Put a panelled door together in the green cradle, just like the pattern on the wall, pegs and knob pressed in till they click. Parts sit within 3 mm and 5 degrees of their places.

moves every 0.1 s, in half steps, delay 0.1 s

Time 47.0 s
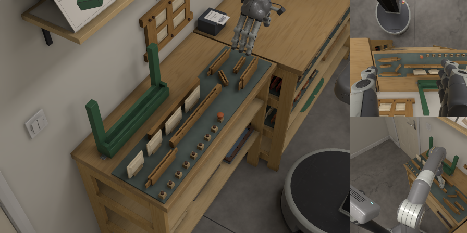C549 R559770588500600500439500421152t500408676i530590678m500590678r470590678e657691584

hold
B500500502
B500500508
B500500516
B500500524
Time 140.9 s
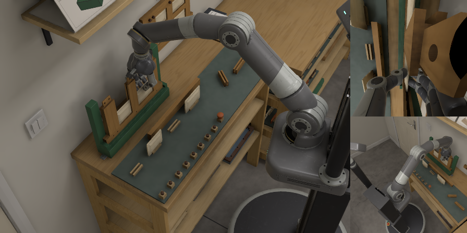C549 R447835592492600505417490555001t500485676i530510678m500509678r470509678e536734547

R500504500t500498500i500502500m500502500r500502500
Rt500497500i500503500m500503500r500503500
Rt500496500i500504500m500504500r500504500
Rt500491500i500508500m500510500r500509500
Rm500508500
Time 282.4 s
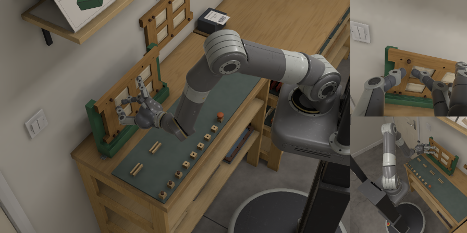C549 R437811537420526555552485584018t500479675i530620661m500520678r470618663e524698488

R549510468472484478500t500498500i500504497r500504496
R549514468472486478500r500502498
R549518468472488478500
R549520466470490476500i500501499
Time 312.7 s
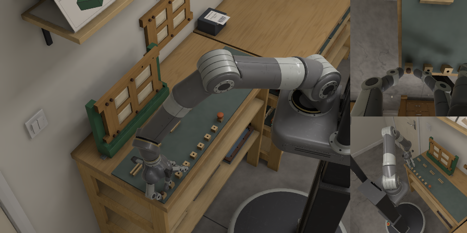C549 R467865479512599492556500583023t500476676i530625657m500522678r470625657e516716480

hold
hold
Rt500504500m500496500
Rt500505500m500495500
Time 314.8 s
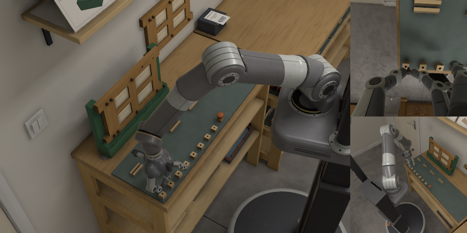C549 R468855484504600495556502583008t500483675i530605671m500515677r470606671e523703481

R514446577516498529500t500510496i500494503m500484493r500495503
R515450585518498531500t500510496i500494503r500494503
R515454591519496534500
R515458595522496532500i500496502r500496502
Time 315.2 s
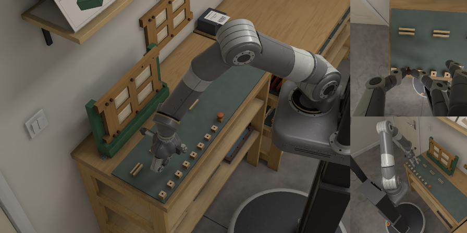C549 R470843501481598506553505585007t500484675i530598675m500515677r470600674e533689487

R514460597522496532500r500496502
R514462597524498532500
R514464597524498530500
R512466597524498530500
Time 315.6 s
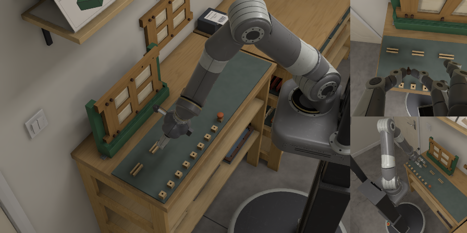C549 R472834523458588521549503587007t500484675i530595676m500515677r470596676e538682497

R510466597526498528500e496496528
R510466599526498528500e487506517
R510468599526500528500e478516518
R510470599528502528500
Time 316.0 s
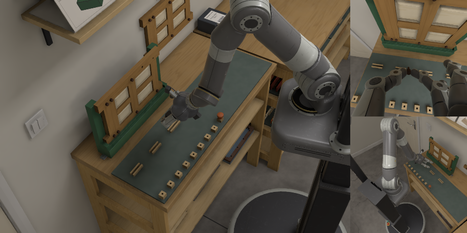C549 R474826545440572534547498588007t500484675i530595676m500515677r470595676e537682503

R506470601528502528500
R504472601528504528500
R504472601530504526500
R502472600530506526500e444562528
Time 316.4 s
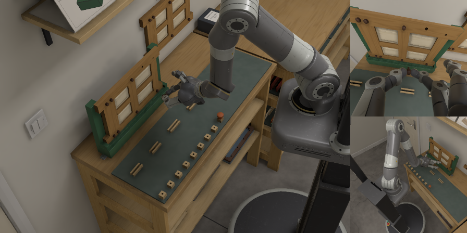C549 R475819567428551548550490586007t500484675i530595676m500515677r470595676e528690510

R496476600528506528500e441570531
R492478598528506526500e443574538
R485482589524506524500e453568536
R480486577521506520500
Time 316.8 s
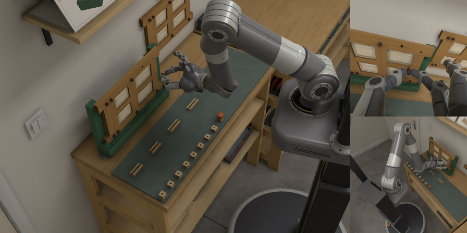C549 R474812588423526558555483581007t500484675i530595676m500515677r470595676e517703517

R477490556515506515500
R479494536507504511500
R484498521504502504500
R489500511
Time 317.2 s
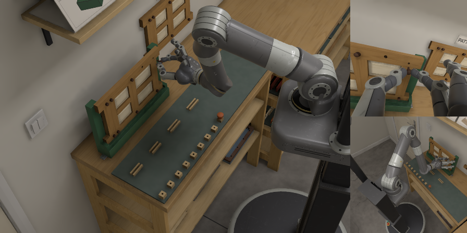C549 R469810599423513562560481578007t500484675i530595676m500515677r470595676e514709521

hold
hold
hold
R498500502
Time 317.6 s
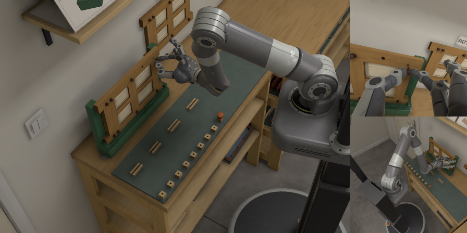C549 R468810600423513562560481578007t500484675i530595676m500515677r470595676e514709521

R494500502
R492498503
R492498505
R492498505
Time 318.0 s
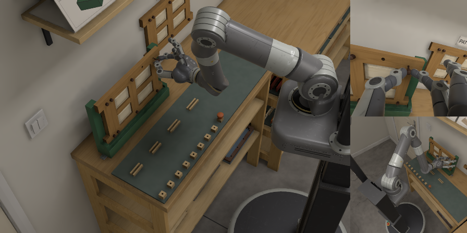C549 R467810601423513562560481578007t500484675i530595676m500515677r470595676e514709521

R492500505
R494500504
R498500504
R498500502
